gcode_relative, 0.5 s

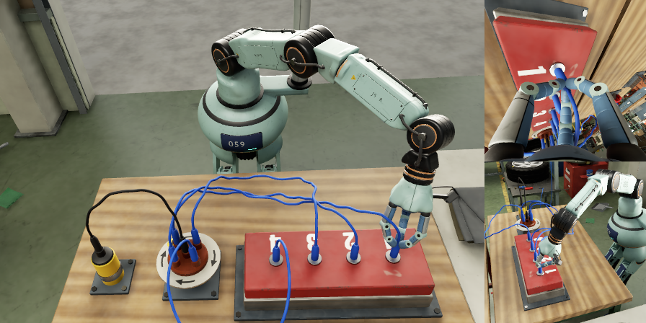R 618 380 159, 39 -17 -91, 84 -34 42, 5, tips 0 -9 144, 8 5 145, -11 8 146. Base. Camera 1177 102 960, -72 -7 -69, -3 100 -7

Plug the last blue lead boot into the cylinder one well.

G91 G1 X-0.9 Y1.0 Z-6.5 A0.0 B0.0 C0.0 S25.3
